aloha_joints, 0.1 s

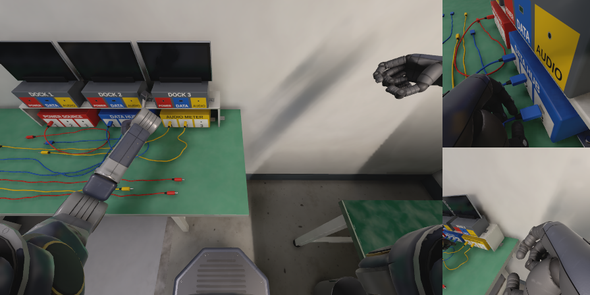R joints 78 88 -71 61 140 -87 -3, 480 -384 1142, -16 81 -56, 98 20 0, 11, tips 17 29 107, 18 66 108, 6 43 74, -10 40 66, -22 39 60. L joints 37 44 -61 72 -7 -83 120, 624 349 826, 50 0 -87, 0 -100 0, 2, tips 17 -34 106, 18 -60 108, 7 -44 74, -10 -41 66, -21 -39 60. Torso joints 559. Base. Head 0 54. Camera 107 -1 1411, 59 0 -81, 0 -100 0
[0.653, 0.764, -1.069, 1.253, -0.127, -1.456, 2.093, 0.02, 0.017, -0.034, 0.106, 0.018, -0.060, 0.108, 0.007, -0.044, 0.074, -0.010, -0.041, 0.066, -0.021, -0.039, 0.060, 1.365, 1.533, -1.231, 1.071, 2.436, -1.512, -0.046, 0.11, 0.017, 0.029, 0.107, 0.018, 0.066, 0.108, 0.006, 0.043, 0.074, -0.010, 0.040, 0.066, -0.022, 0.039, 0.060, 0.559, 0.000, 0.000, 0.000, 0.002, 0.942]

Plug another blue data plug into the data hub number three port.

[0.649, 0.766, -1.068, 1.247, -0.126, -1.454, 2.095, 0.00, 0.017, -0.035, 0.106, 0.019, -0.055, 0.108, 0.006, -0.044, 0.074, -0.010, -0.041, 0.066, -0.021, -0.039, 0.060, 1.365, 1.533, -1.231, 1.070, 2.436, -1.512, -0.046, 0.12, 0.018, 0.029, 0.107, 0.018, 0.065, 0.108, 0.006, 0.043, 0.075, -0.010, 0.040, 0.066, -0.021, 0.039, 0.060, 0.559, 0.000, 0.000, 0.000, -0.001, 0.940]
